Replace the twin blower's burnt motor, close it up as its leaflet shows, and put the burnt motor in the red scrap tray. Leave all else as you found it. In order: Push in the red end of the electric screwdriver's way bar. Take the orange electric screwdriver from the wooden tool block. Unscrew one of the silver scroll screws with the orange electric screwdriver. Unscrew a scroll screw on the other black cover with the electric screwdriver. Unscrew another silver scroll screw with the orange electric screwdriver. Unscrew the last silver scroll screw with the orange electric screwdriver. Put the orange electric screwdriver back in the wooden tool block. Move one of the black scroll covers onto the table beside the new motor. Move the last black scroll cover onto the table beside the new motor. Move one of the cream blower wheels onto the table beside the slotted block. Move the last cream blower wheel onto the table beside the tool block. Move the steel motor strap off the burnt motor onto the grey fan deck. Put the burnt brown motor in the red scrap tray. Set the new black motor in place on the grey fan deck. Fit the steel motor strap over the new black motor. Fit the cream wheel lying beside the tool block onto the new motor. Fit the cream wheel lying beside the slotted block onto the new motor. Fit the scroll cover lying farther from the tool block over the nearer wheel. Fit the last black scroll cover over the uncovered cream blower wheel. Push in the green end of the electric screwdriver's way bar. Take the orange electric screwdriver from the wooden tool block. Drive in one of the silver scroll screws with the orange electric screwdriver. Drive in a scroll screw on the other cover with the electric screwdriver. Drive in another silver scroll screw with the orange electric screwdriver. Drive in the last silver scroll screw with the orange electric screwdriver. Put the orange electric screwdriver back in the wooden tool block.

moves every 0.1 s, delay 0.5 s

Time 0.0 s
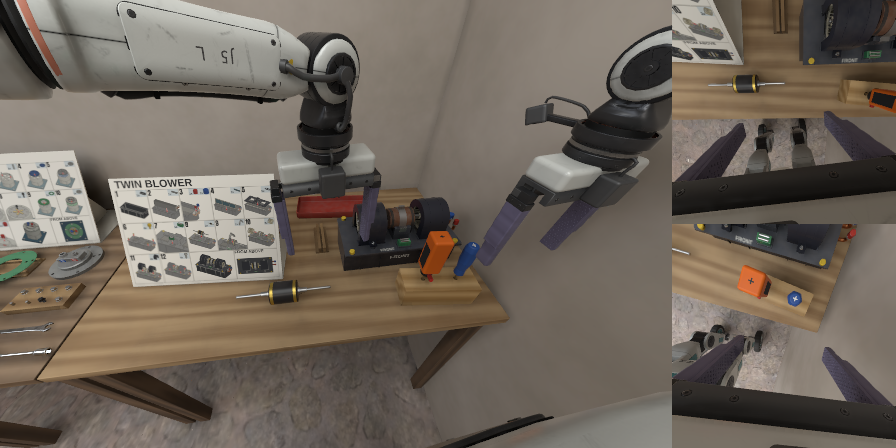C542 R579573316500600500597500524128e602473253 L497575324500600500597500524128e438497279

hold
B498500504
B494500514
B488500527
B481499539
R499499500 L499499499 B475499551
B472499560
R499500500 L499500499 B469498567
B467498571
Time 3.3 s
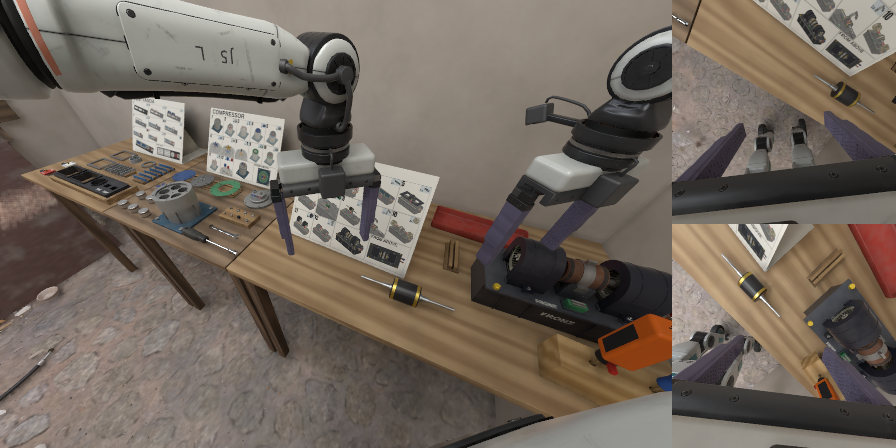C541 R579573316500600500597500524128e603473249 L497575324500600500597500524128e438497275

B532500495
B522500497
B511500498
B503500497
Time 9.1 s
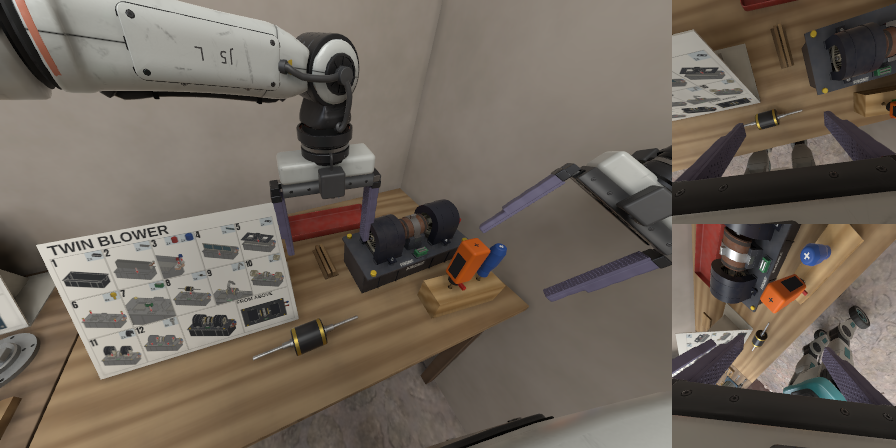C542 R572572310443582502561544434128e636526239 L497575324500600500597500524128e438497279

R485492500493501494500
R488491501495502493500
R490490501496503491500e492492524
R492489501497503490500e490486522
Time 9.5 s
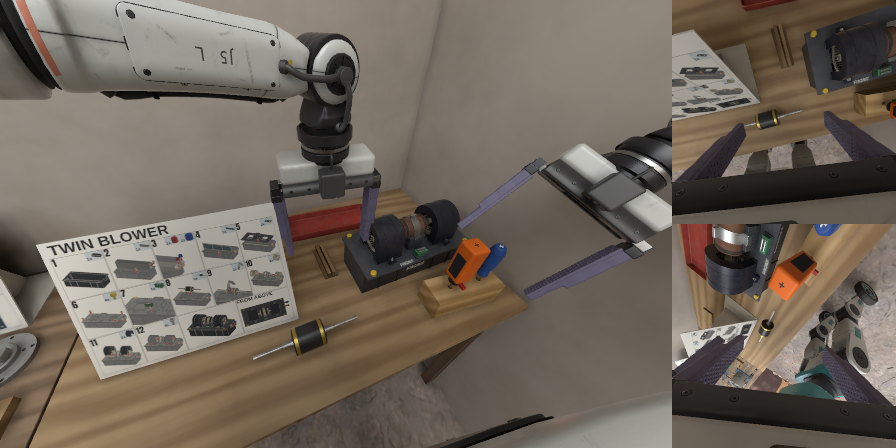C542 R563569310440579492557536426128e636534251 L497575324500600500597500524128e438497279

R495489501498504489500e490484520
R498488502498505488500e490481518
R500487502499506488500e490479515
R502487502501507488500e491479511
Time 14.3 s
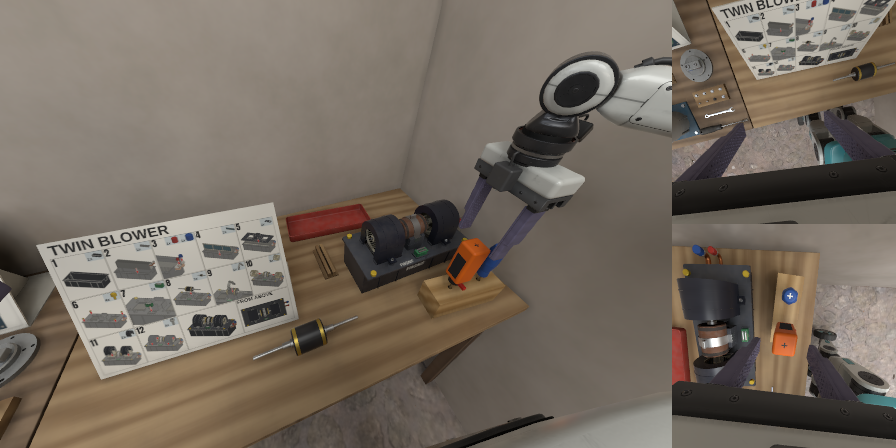C542 R572580329500600501525501403076e626520277 L406545275501600500597499524128e370506215

R500530501500499500500e501512502
R500534501e501512502
R500534501500500500500e501511502
R500535500e501512502
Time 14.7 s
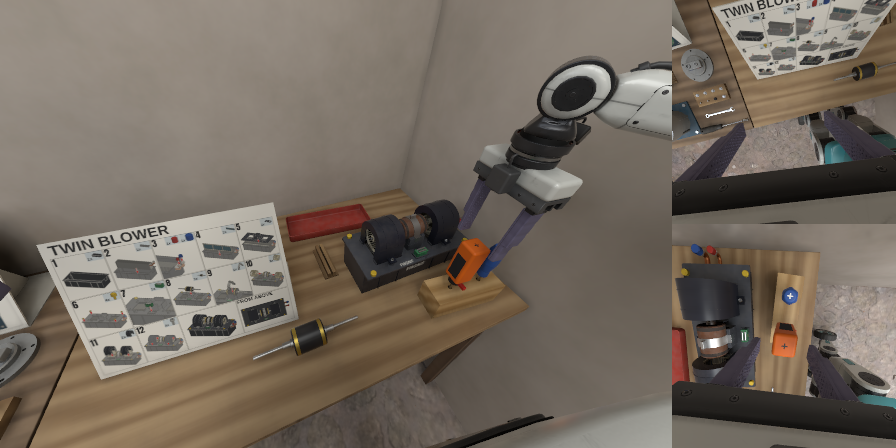C541 R572581329500600500525500403076e626520277 L406545275500600500597500524128e370506216

R500535500
R500533500
R500528501
R499517505
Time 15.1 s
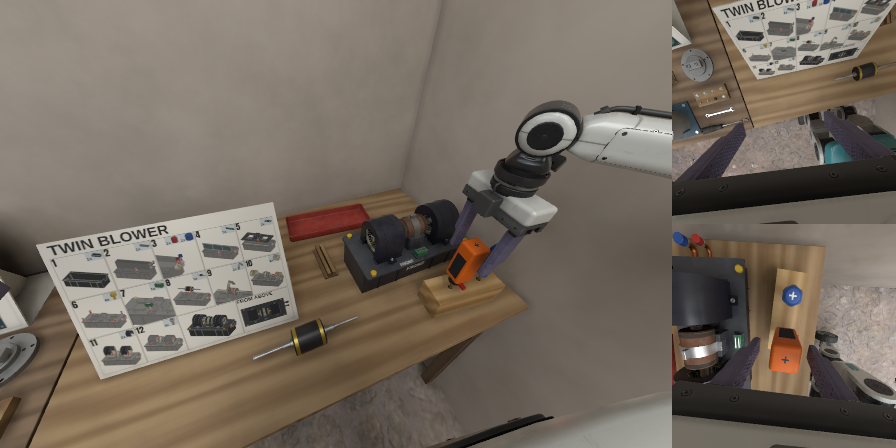C542 R572595329500600500526500403076e626525277 L406545275500600500597500524128e370506216

R498507508
R497502509
R497500509
R498499507
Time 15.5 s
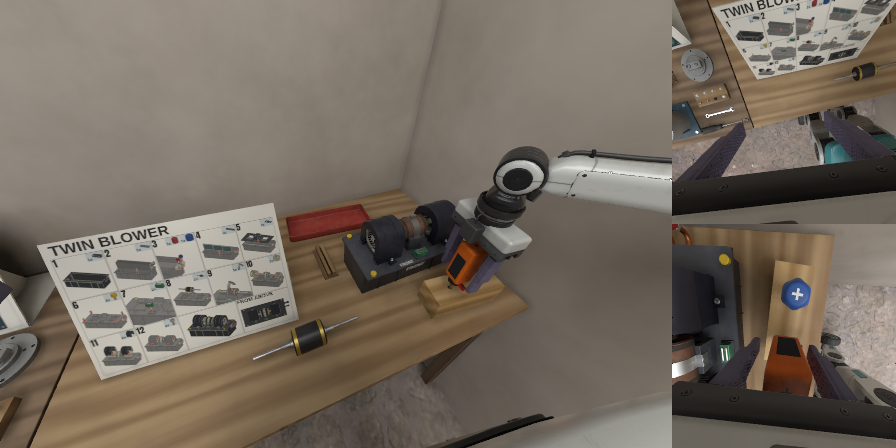C542 R572610330500600500526500403076e626529279 L406545275500600500597500524128e370506216

R499499502500500500496
R501497498
R502495495500500500489 L500500500
R502493493
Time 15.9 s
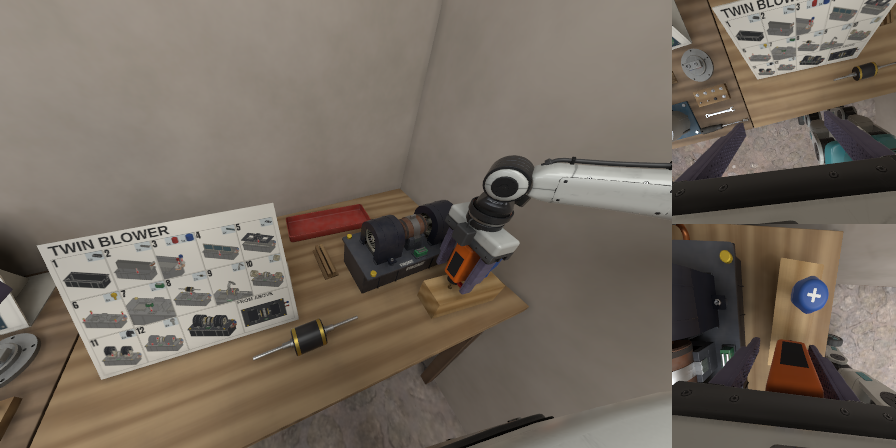C541 R571613333500600500526500403077e625529282 L406545275500600500597500524128e370506216

R502491493500500500496
R502492493500500500500
R501495494
R501497497
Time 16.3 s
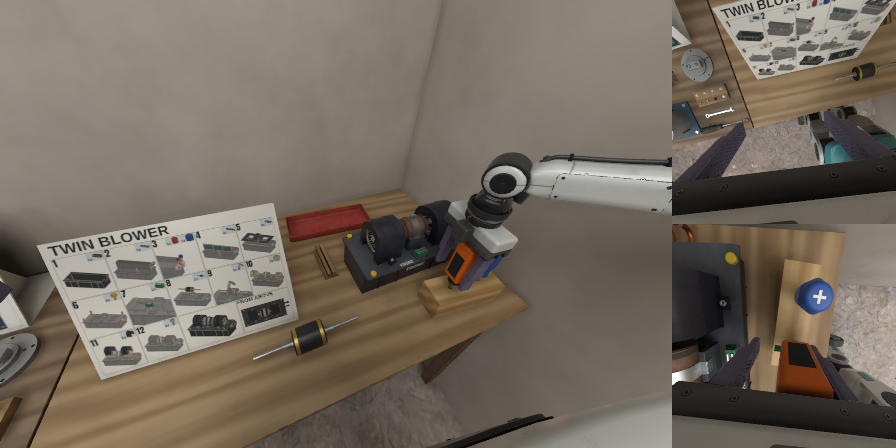C542 R571612333500600500526500403069e624529283 L406545275500600500597500524128e370506216

hold
hold
R500501500500500500460
R500501500500500500460
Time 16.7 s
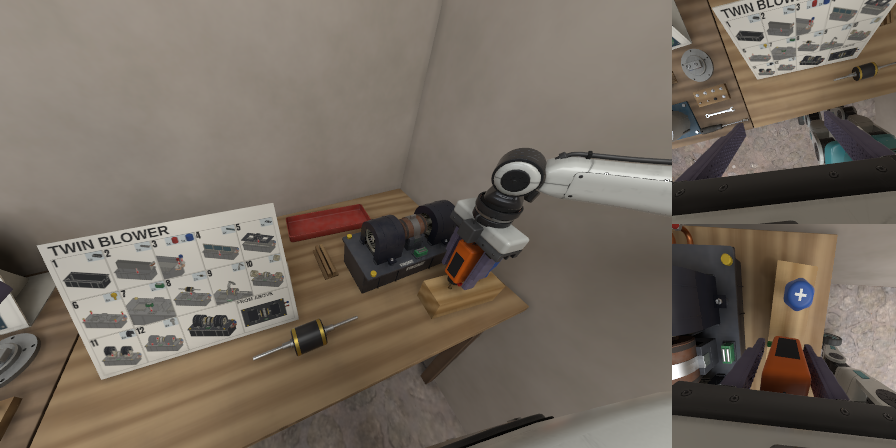C542 R572609330500600500526500403061e626530279 L406545275500600500597500524128e370506216

R500500500500500500460
hold
hold
R500500500500500500460
R500499500500500500490
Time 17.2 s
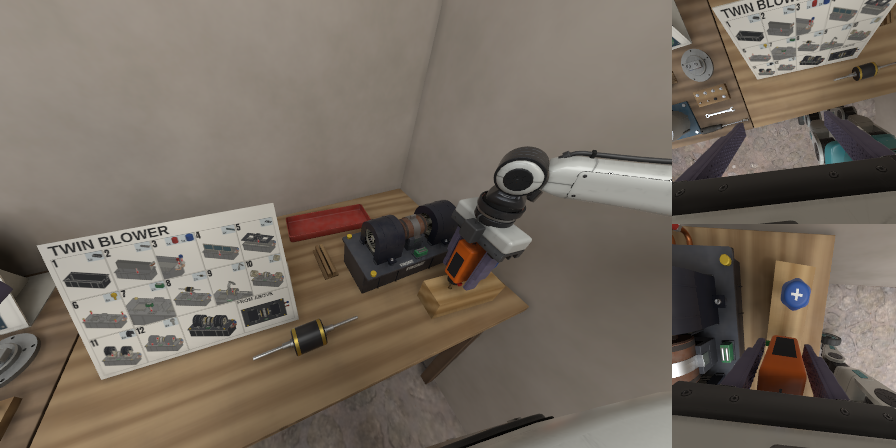C542 R572609330500600500526500403061e626530279 L406545275500600500597500524128e370506216

R500494500500500500490
R500487500500500500490
R499477500
R499469500
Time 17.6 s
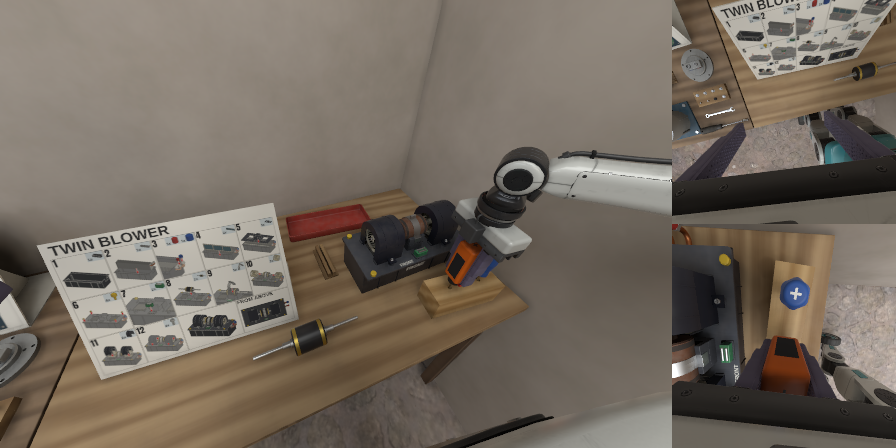C541 R572609330500600500526500403042e626530279 L406545275500600500597500524128e370506216

R500464500
R500463500
R500471500
R500481500
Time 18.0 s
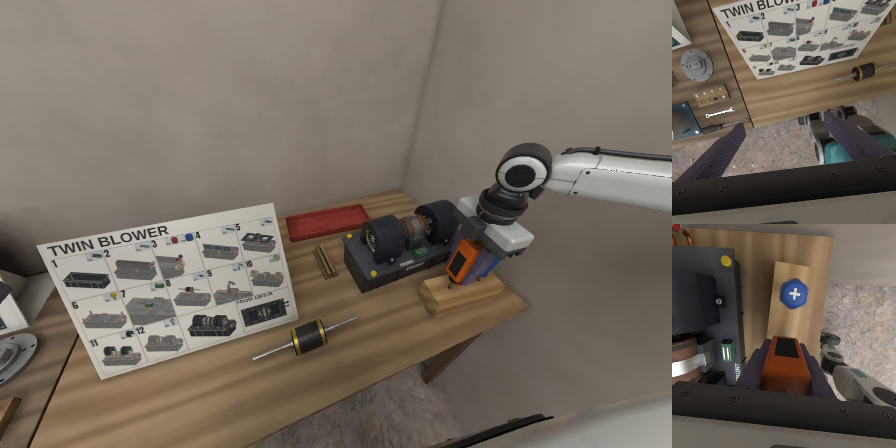C542 R572606329500600500526500403042e626529278 L406545275500600500597500524128e370506215

R500491500
R500497500
hold
R500499500
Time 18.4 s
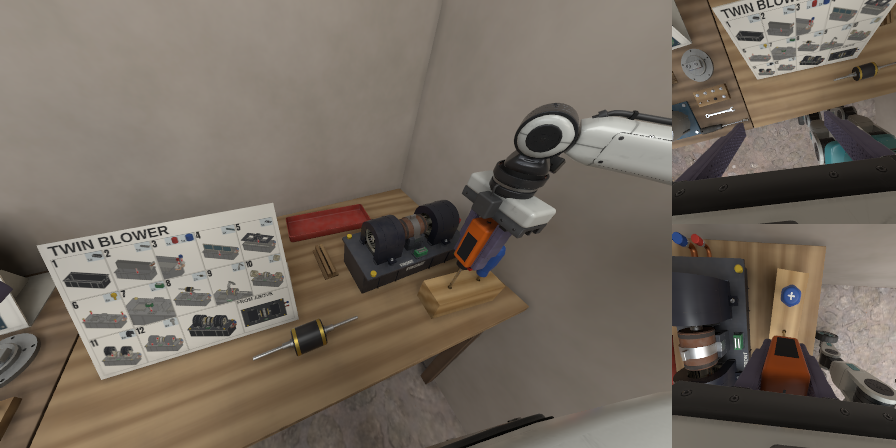C542 R572591329500600500526500403042e627527278 L406545275500600500597500524128e370506216

R500498500
R500493500
R500485500
R500473500
R499462500
R499458500
